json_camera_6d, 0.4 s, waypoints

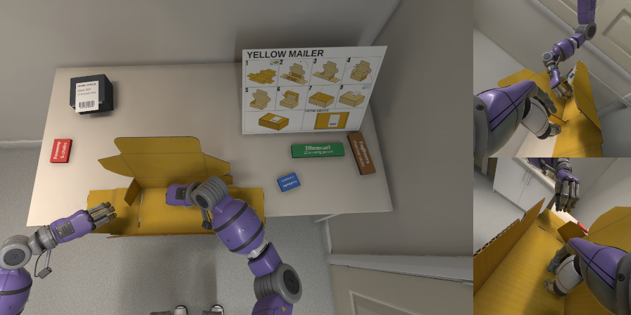R -173 143 904, -1 25 97, -99 -11 2, 16, tips 16 32 123, 21 62 124, 4 65 125, -12 66 122. L -383 174 829, 38 -17 91, -82 39 42, 22, tips 15 -28 124, 21 -65 125, 3 -65 125, -13 -66 121. Base. Camera 1721, 1 -32 -95
{"right": {"position": [-0.173, 0.143, 0.904], "rotation": [-0.113, 0.962, -0.250, -0.994, -0.112, 0.018], "gripper": 0.016, "thumb": [0.016, 0.032, 0.123], "index": [0.021, 0.062, 0.124], "middle": [0.004, 0.065, 0.125], "ring": [-0.012, 0.066, 0.122]}, "left": {"position": [-0.383, 0.174, 0.829], "rotation": [0.429, 0.903, -0.012, -0.818, 0.394, 0.418], "gripper": 0.022, "thumb": [0.015, -0.028, 0.124], "index": [0.021, -0.065, 0.125], "middle": [0.003, -0.065, 0.125], "ring": [-0.013, -0.066, 0.121]}, "base": [0.000, 0.000, 0.000]}

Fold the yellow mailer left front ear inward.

{"right": {"position": [-0.171, 0.150, 0.919], "rotation": [-0.111, 0.960, -0.259, -0.994, -0.110, 0.018], "gripper": 0.020, "thumb": [0.015, 0.030, 0.124], "index": [0.021, 0.064, 0.125], "middle": [0.004, 0.065, 0.125], "ring": [-0.012, 0.066, 0.122]}, "left": {"position": [-0.412, 0.195, 0.831], "rotation": [0.561, 0.805, -0.195, -0.627, 0.567, 0.535], "gripper": 0.022, "thumb": [0.015, -0.028, 0.124], "index": [0.021, -0.065, 0.125], "middle": [0.003, -0.065, 0.125], "ring": [-0.013, -0.066, 0.121]}, "base": [0.000, 0.000, 0.000]}
